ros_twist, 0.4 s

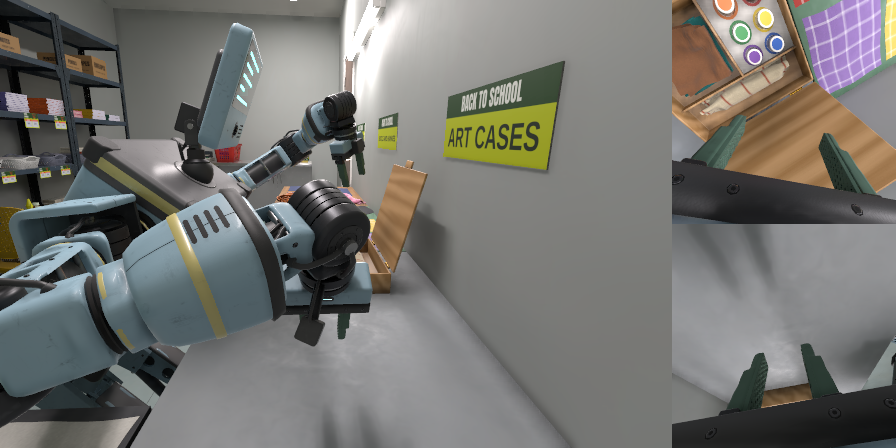R 468 -335 130, -4 47 -88, -100 -10 -1, 39. L 516 265 291, 21 25 -94, 52 79 33, 83. Base. Camera 495 -791 398, -3 97 -23, 100 3 2

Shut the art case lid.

right_twist: {linear: {x: 0.000, y: 0.000, z: 0.000}, angular: {x: 0.00, y: 0.00, z: 0.00}}
right_gripper: {position: 0.039}
left_twist: {linear: {x: 0.071, y: -0.010, z: 0.074}, angular: {x: 0.07, y: -0.19, z: 0.49}}
left_gripper: {position: 0.083}
cmd_vel: {linear: {x: 0.000, y: 0.000}, angular: {z: 0.000}}
